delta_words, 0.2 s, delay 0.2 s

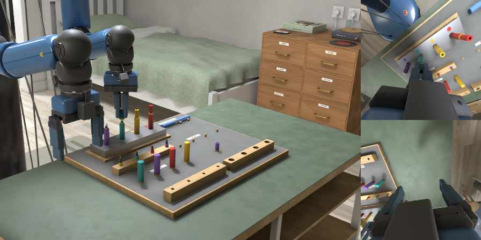R -213 459 1010, 0 100 0, -68 0 -73, 94. L -160 519 1392, 0 100 0, 100 0 2, 11. Base. Camera 1474, 1 36 93, 100 -3 0

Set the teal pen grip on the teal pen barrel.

R tipaway 0 L down 12 away 2 cw 1 close 3 B500500500
